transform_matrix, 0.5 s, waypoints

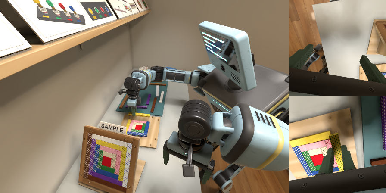R 584 -293 75, 1 -1 -100, -54 -84 0, 19. L 580 209 226, 0 -1 -100, 60 -80 0, 110. Base. Camera 779 404 666, -30 -78 -55, -92 38 -3
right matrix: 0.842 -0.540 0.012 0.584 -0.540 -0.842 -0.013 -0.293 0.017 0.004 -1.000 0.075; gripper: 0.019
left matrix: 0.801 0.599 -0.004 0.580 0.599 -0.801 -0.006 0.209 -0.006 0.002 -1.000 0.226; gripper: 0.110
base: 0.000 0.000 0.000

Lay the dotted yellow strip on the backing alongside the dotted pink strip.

right matrix: 0.838 -0.544 0.046 0.584 -0.543 -0.839 -0.034 -0.293 0.057 0.004 -0.998 0.043; gripper: 0.013
left matrix: 0.801 0.599 -0.004 0.580 0.599 -0.801 -0.006 0.210 -0.006 0.002 -1.000 0.226
